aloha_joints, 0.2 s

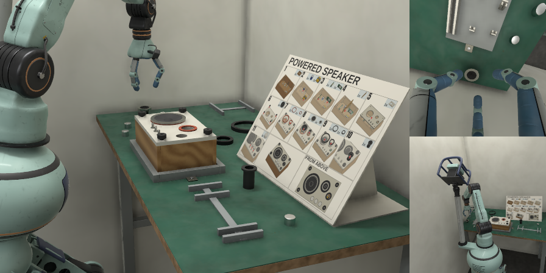R joints -44 22 100 -7 49 -118, 339 350 116, 0 4 -100, -97 24 1, 63, tips 0 -39 147, 34 20 147, -34 20 147. Torso joints 209. Base. Camera -30 -1246 481, 33 89 -32, 94 -34 0
[-0.771, 0.384, 1.752, -0.127, 0.854, -2.055, 0.44, 0.000, -0.039, 0.147, 0.034, 0.020, 0.147, -0.034, 0.020, 0.147, 0.209, 0.000, 0.000, 0.000]

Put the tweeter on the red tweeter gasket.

[-0.796, 0.470, 1.687, -0.129, 0.830, -2.408, 0.44, 0.000, -0.039, 0.147, 0.035, 0.020, 0.147, -0.034, 0.020, 0.147, 0.209, 0.000, 0.000, 0.000]
